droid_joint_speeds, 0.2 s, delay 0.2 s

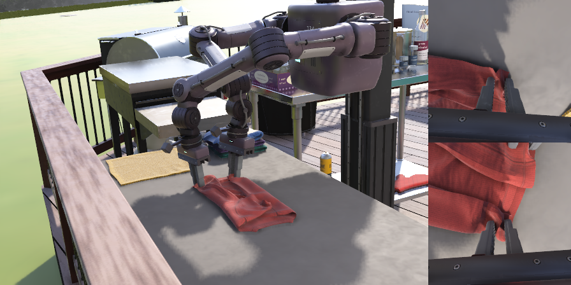R joints 89 12 -112 103 -68 -13 160, 403 -5 817, 14 0 -99, 34 -94 5, 14. L joints 92 -3 -122 60 -65 22 -12, 525 -3 816, -10 0 -99, 21 -98 -2, 15. Torso joints 717. Base. Camera 992 1312 1375, -35 -89 -30, -92 39 -7

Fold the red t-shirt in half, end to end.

[0.01, -0.03, 0.00, -0.01, -0.02, -0.01, 0.02, 0.94, 0.01, 0.02, -0.01, 0.02, 0.02, 0.01, 0.00, 0.94, -0.003, 0.000, 0.000, 0.00]
